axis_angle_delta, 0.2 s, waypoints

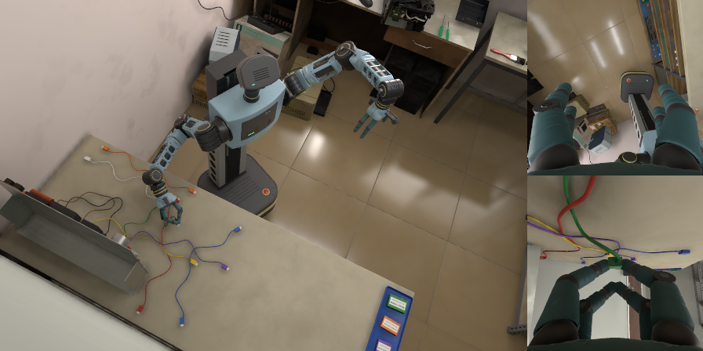R 185 -506 86, 83 -8 -55, 9 100 0, 10, tips 19 -13 129, 19 14 130, -19 5 130, -19 -4 130. L 454 300 460, 0 0 -100, 0 -100 0, 112, tips 19 66 131, 19 -66 131, -19 -66 131, -19 66 131. Base. Camera 812 -699 1730, -31 35 -89, 63 77 8

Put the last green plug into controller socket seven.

right position: -6.7 -4.8 0.5; rotation: -0.02 -0.05 -1.00 12.0; gripper: 0.0; thumb: 0.0 3.5 -2.5; index: 0.0 -4.9 -4.8; middle: 0.0 -4.5 -5.0; ring: 0.0 4.5 -5.2
left position: 0.0 0.0 0.0
